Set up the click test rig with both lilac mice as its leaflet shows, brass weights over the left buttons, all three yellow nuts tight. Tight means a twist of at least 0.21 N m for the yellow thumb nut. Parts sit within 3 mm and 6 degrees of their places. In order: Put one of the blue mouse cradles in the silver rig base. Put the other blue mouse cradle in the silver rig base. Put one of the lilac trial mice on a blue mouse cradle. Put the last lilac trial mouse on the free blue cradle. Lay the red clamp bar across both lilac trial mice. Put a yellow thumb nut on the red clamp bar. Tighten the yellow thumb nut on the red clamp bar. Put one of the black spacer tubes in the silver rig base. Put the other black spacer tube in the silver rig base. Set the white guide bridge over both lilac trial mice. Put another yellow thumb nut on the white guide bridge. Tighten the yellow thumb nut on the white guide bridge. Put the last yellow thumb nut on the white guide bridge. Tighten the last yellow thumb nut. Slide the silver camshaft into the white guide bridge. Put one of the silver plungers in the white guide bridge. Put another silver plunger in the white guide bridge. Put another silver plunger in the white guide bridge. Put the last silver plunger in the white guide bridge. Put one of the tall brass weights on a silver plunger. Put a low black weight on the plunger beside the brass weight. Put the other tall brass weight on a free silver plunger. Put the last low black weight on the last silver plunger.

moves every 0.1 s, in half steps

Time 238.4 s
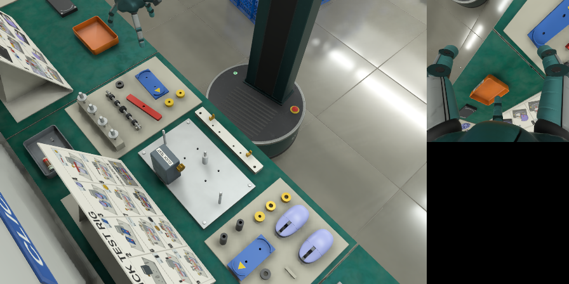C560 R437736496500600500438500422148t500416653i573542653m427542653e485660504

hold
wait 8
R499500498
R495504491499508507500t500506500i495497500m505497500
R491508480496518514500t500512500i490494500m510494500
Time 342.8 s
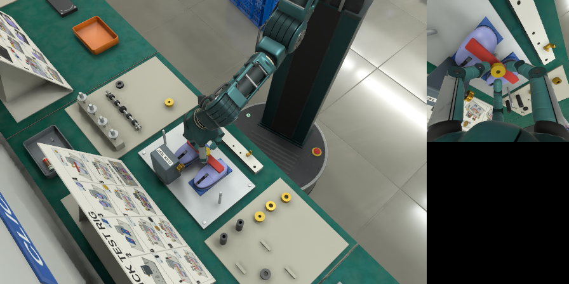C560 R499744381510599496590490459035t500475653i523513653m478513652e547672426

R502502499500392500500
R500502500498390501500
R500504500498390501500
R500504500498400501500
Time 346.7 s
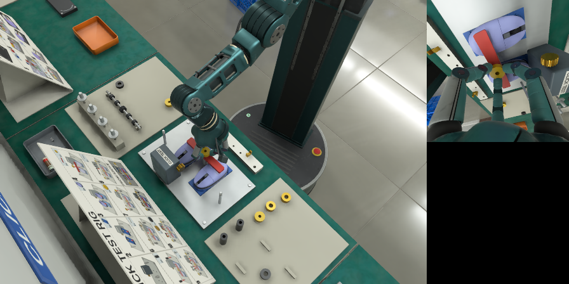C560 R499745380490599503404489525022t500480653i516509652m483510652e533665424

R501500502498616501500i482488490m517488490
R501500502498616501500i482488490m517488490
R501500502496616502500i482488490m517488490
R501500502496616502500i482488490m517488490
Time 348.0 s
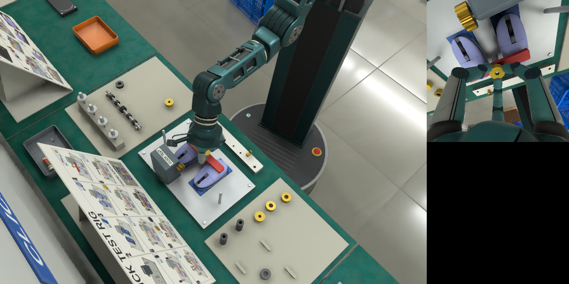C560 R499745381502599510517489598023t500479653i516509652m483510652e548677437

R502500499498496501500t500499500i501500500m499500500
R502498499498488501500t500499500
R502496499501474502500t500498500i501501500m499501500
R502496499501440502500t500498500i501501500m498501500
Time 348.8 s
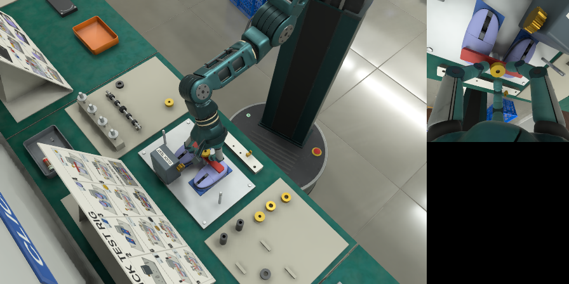C560 R499745381492599508430489570035t500473652i523513652m478513652e541672432

R500500500500390500500t500501500
R500500500500392500500
R500498500499392498500
R500498500499392498500
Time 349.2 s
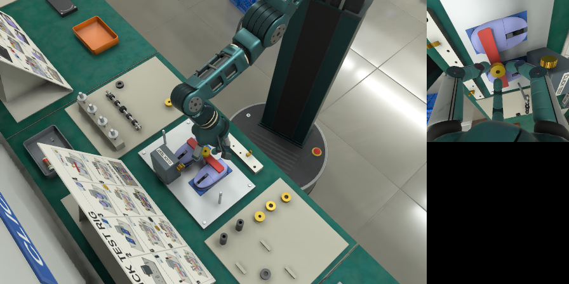C560 R499745381490599499401490496035t500474652i523513652m478513653e534665424

R501500502500392500500
R500500500501392502500
R500498500503392501500
R500498500502390499500
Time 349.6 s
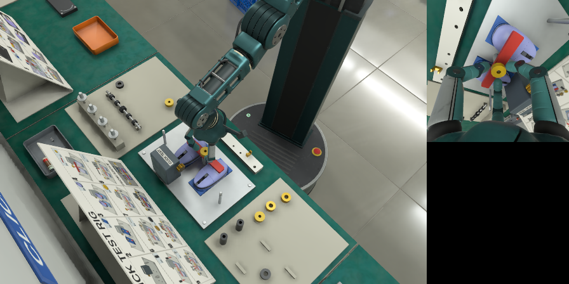C560 R499745381493599492435489425035t500474652i523513652m478513652e532660418

R499500498500392500500
R500500500500392500500
R500500500500392500500
R500500500501390502500
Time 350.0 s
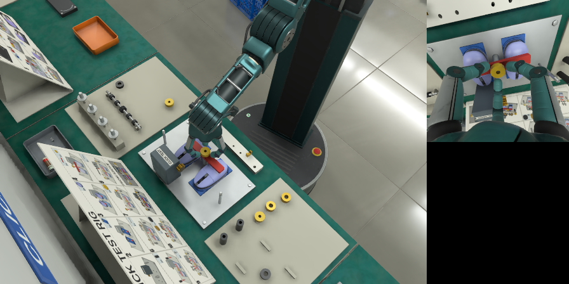C560 R499745381502599489511489401035t500474652i523513652m478513653e538663418

R500500500501390502500
R500500500500392500500
R500500500500392500500
R500502500499392503500
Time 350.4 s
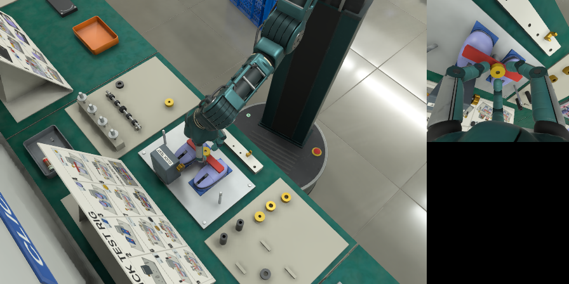C560 R499745381509599494580489441035t500474652i523513652m478513653e546671424

R500502500498392501500
R502502499500392500500
R502502499500392500500
R500504500498392501500
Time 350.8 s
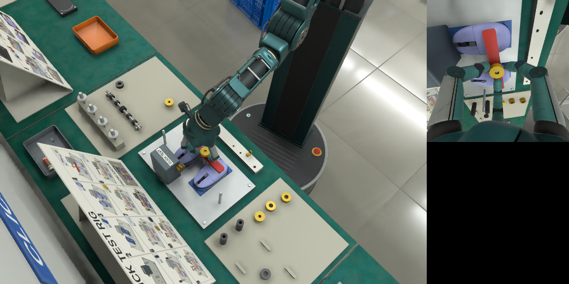C560 R499745381511599503598489519035t500474652i523513652m478513653e551676432

R499504498498400501500
R498502501498436501500
R498500501498476501500
hold
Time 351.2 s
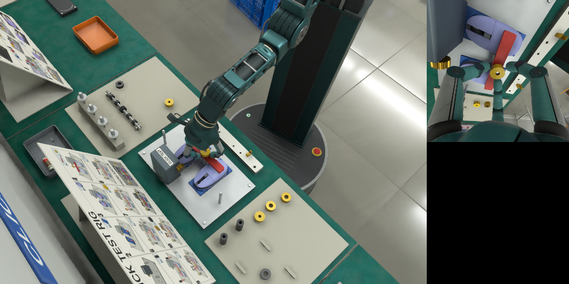C560 R499745381508599506583490555035t500474652i523513652m478513653e552678436

hold
Rt500502500i499499500m502499500
R501500502500502500500t500505500i496498500m504497500
R501500502500506500500t500505500
R500500500500514500500t500505500i496498500m505497500
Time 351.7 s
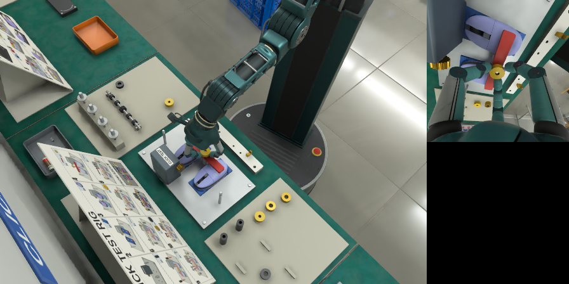C560 R499745381508600505584490553028t500478653i520511652m481511653e552678436

R500500500502534499500t500501500i496498500m501500500
R501500502502558499500t500500499i496498500
R501502502500584500500t500500499i498499500
R501502502500604500500t500508497i494497497m509495496
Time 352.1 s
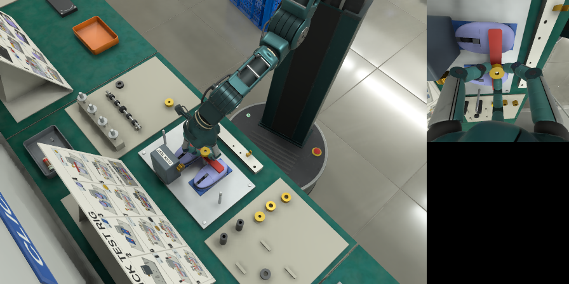C560 R499745381511599501598489514027t500477653i517510653m480511653e551677433

R500500500500612500500t500513495i489494493m516491492
R500500500502614499500t500518493i483490490m522487488
R500500500502616499500
R501498502500614500500m520488489
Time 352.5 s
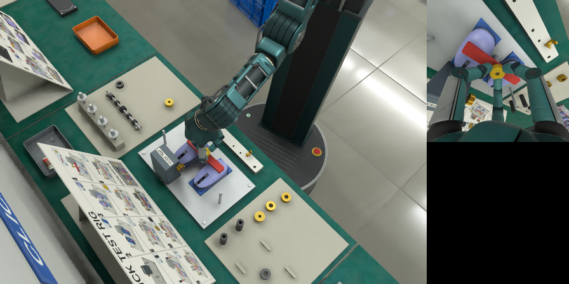C560 R499746381508599493575489434023t500480652i516509652m482510652e546671425

R501498502500614500500t500516493m520488489
R501498502502614499500m520488489
R501498502502614499500
R501498502499614498500
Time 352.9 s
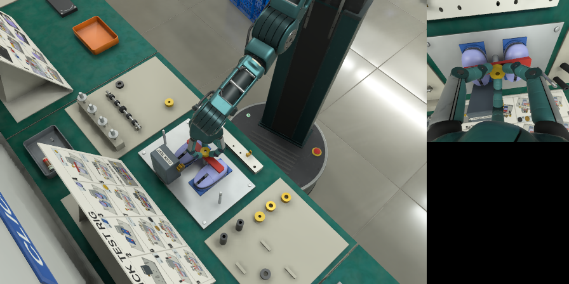C560 R499746381499599490499490401023t500480652i516509652m482510653e538663417

R501498502499612498500
R501498502499612498500
R501498502499614498500
R501500502499614498500
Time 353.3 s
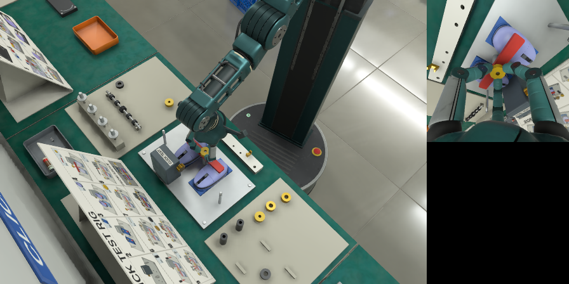C560 R499746380492599494425490435023t500480652i516509652m482510653e532658417

R500500500498614501500
R501498502498614501500
R500498500498614501500
R500500500498616501500
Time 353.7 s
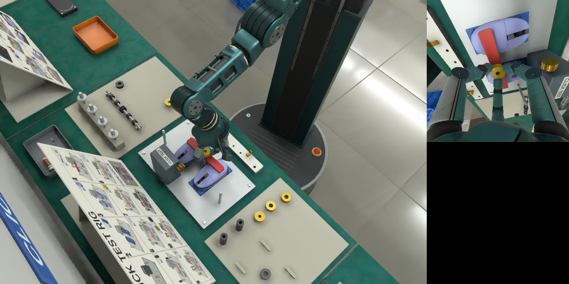C560 R499746380490599503402489514023t500480652i517510652m482510653e533665424

R500500500496616502500
R501500502496614502500
R499500503498614501500
R498500501498616501500
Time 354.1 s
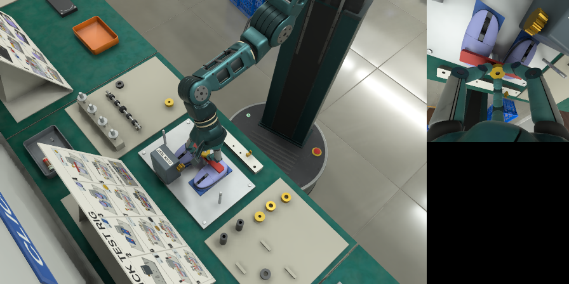C560 R499746381495599510447489584023t500480652i516510652m483510653e541672433

R499500503499616503500
R501498502499606503500
R500498500499566503500
R500500500499524503500
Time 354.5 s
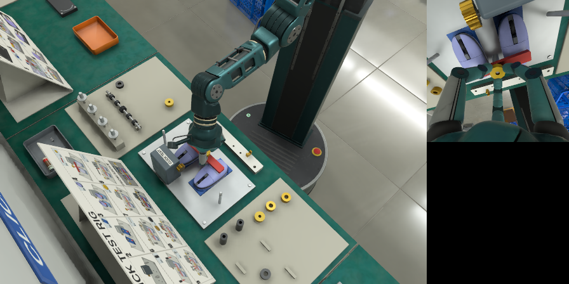C560 R499746381503599511514489598023t500480653i516509652m483510653e547677437

Ri483490490m519488489
Rm519488489
Rt500512495i487492493m514490492
Rt500504498i495497498m505497498
R501498502499498503500t500499500i501500500m499500500
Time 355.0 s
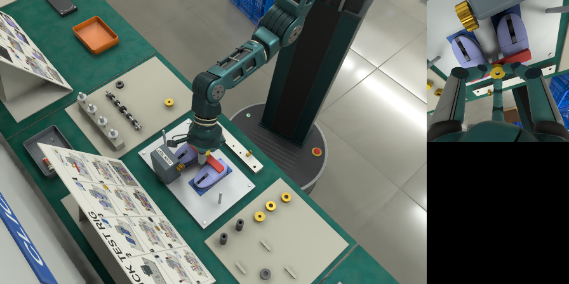C560 R499746381503599510516489598024t500479653i517510652m482510653e548677437

R500498500499488503500t500499500i501501500
R500496500501472502500t500499500i501501500m499501500
R500496500501440502500t500498500i502501500m498501500
R500496500498408501500t500497500i503502500m497502500
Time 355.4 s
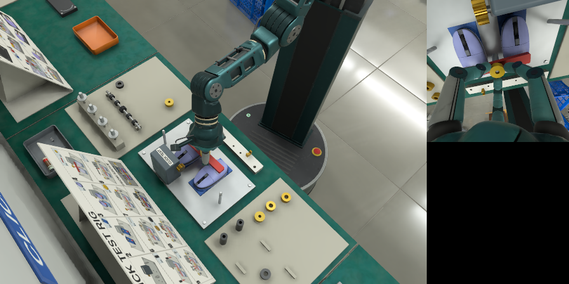C560 R499745381499599511492489599029t500476653i519511652m481511653e546676436

R500498500500394500500t500497499i503502499
R499498498500392500500
R500498500500392500500t500500499i501500500m499501500
R500498500499392498500t500501500
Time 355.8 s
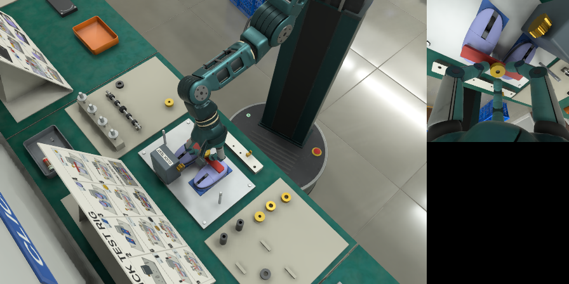C560 R499745381491599507423489563035t500474652i522513652m478513653e539671431

R500500500499392498500
R500500500500392500500
R500498500500390500500
R500498500502390499500
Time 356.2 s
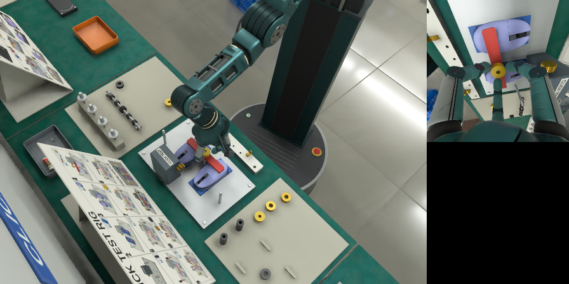C560 R499745381490599498402489486034t500475652i522513652m478513653e533663422

R498500501502392499500
R500500500500392500500
R500498500500392500500
R501498502501392502500
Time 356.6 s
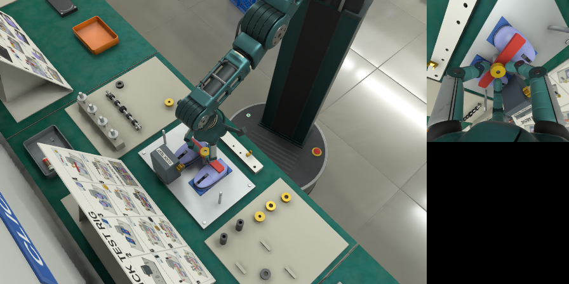C560 R499745381495599491443490418034t500475652i522513652m478513653e532659416

R500500500501390502500
R500500500500392500500
R499500498500392500500
R499502498501392502500
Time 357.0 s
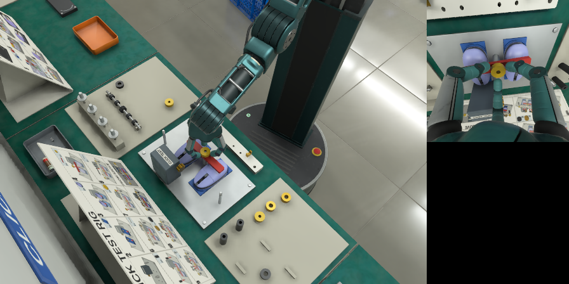C560 R499745381503599490521489403034t500475652i522513652m478513653e540665419

R502502499501390502500
R502500499500392500500
R500500500498392501500
R500500500498390501500
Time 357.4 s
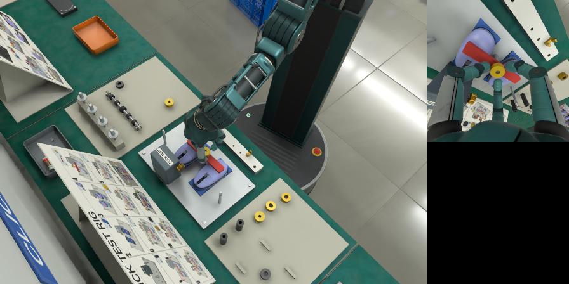C560 R499745381510599495586489450034t500475652i522513652m478513653e547672426

R500502500498392501500
R500502500498392501500
R500504500500394500500
R500504500500402500500
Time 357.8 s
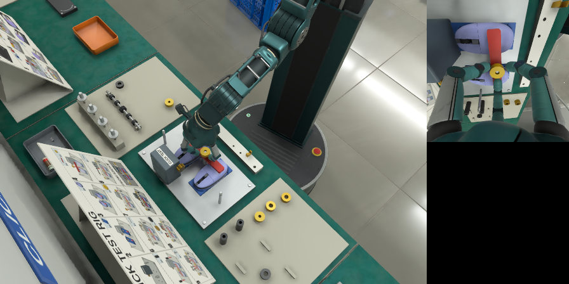C560 R499745381511599504595489528034t500475652i522513652m478513653e551677434

R499502498498436501500
R500500500498476501500
R501500502498496501500
hold
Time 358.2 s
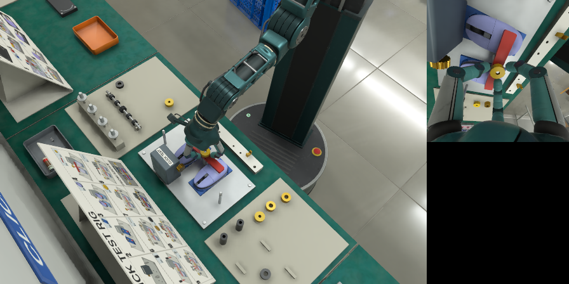C560 R499746381508599506583490554034t500475652i522513652m478513653e552678436

Rt500502500i499499500m503498499
Rt500504500i496498500m505497499
R500500500502502499500t500504500
R500500500502506499500t500504500i496498500m504498500
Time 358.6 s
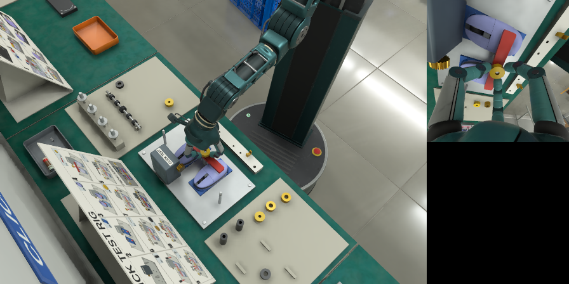C560 R499746381509599506584490554028t500477652i519511652m481511652e552678436

R500500500500512500500t500499500i496498500m499500500
R499500503500532500500i496498500
R499500503500556500500t500506498i495497498m507496497
R500500500500580500500t500517493i483490489m521488489
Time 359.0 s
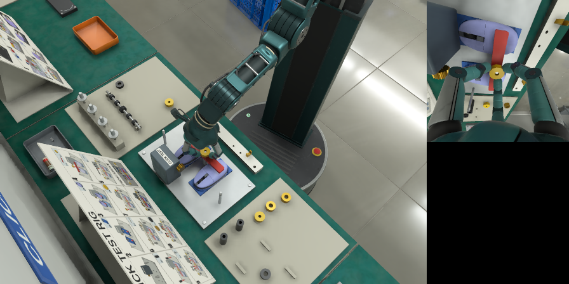C560 R499746381510599503594489532026t500477652i516509653m481511653e551677435

R502500499500596500500t500525487i473484480m531482480
R502500499500604500500t500528484i469482475m535480474
R500500500500608500500t500526485
R499498498502608499500
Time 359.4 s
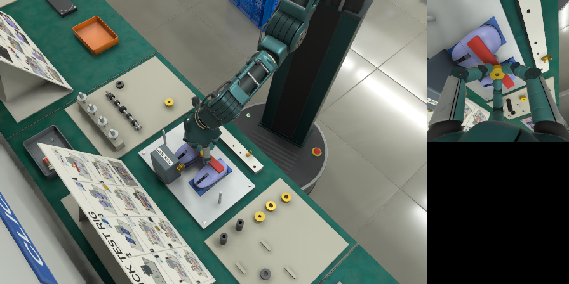C560 R499746381510599495590489458021t500481651i515508651m482510652e548674428

R499498498502608499500i470483477
R499498498502608499500
R497498499502606499500
R497498499499606498500
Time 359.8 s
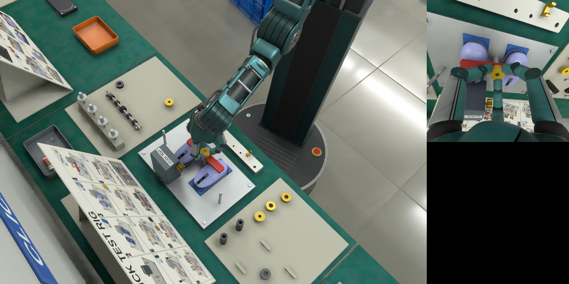C560 R499746381503599490532490406021t500481651i515509651m482510652e541666420

R498498501499608498500
R498498501499608498500
R498498501501608497500
R496498502499610498500
